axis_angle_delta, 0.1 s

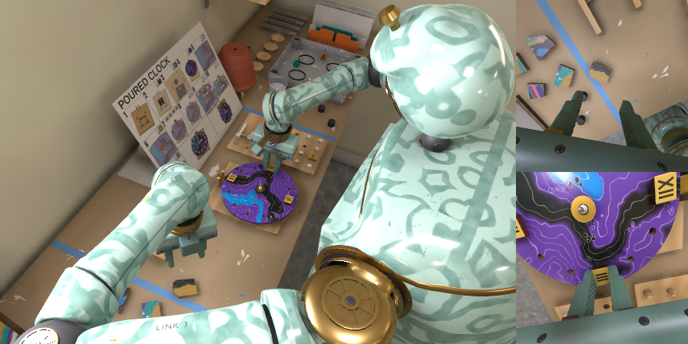R 391 -213 58, 0 -1 -100, 98 18 0, 19. L 364 172 157, 1 0 -100, -56 -83 -1, 50. Base. Camera 79 463 867, 31 -59 -75, -84 -54 9

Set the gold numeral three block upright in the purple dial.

right position: 0.0 0.1 0.0; gripper: 3.0
left position: 0.0 0.0 0.0
